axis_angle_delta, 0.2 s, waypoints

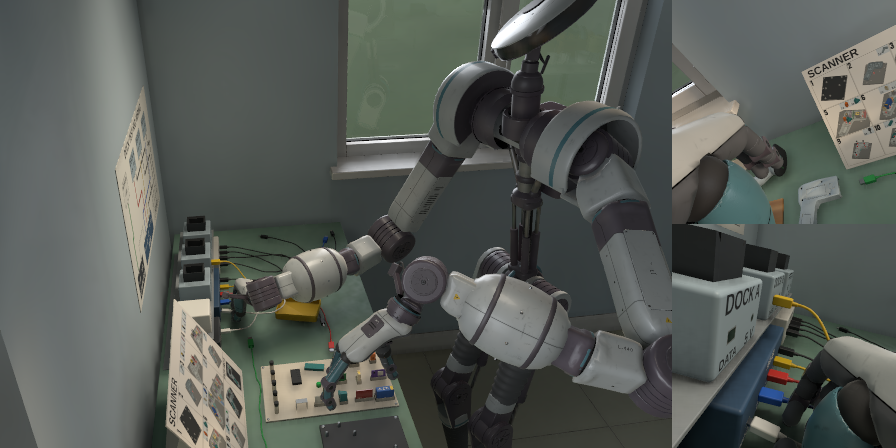R 629 -466 737, 27 -31 -91, -36 -91 21, 4, tips 24 40 134, 26 76 136, 9 54 91. L 604 273 1052, 0 0 -100, -100 0 0, 119, tips 21 14 152, 30 -130 154, 6 -130 154. Base. Camera 1069 1058 1911, -40 -78 -49, -89 46 1

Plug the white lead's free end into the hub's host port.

right position: 0.0 0.2 -0.3; rotation: 0.83 -0.33 -0.46 0.1; gripper: 0.0; thumb: 0.0 0.5 0.0; index: 0.1 -0.6 0.0; middle: 0.0 0.0 0.2
left position: 0.0 0.0 0.0; middle: 0.0 0.0 0.0
base: 0.0 0.0 0.0
